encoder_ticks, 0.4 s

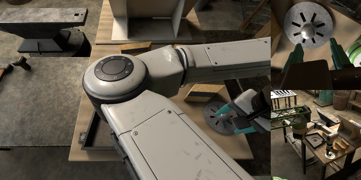R joints -47 77 95 125 -76 -94 -31, 641 -87 920, 0 1 -100, -73 -68 -1, 60. Torso joints 421. Base. Head 6 62. Camera 506 202 1323, 47 5 -88, 11 -99 0
1512,2925,3134,3474,1181,981,1692,60,421,0,0,2048,2117,2754

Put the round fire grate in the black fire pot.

1508,2893,3178,3450,1235,1006,1710,60,421,0,0,2048,2117,2753
